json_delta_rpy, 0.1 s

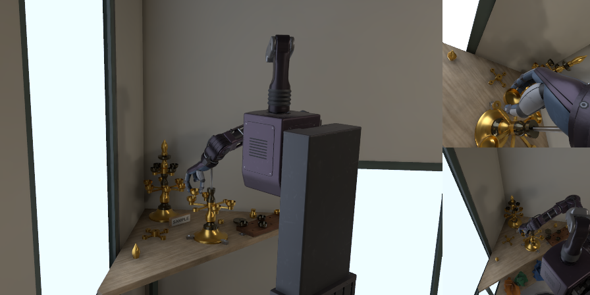R 461 -43 206, 0 -1 -100, 96 26 -1, 30, tips 13 17 105, 20 60 106, 5 59 105, -8 34 48, -18 34 44. Base. Camera -804 1033 704, 71 -68 -20, -69 -73 2

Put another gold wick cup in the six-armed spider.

{"arm": {"position": {"x": -0.3, "y": 0.3, "z": -8.8}, "grip": 0.19}}
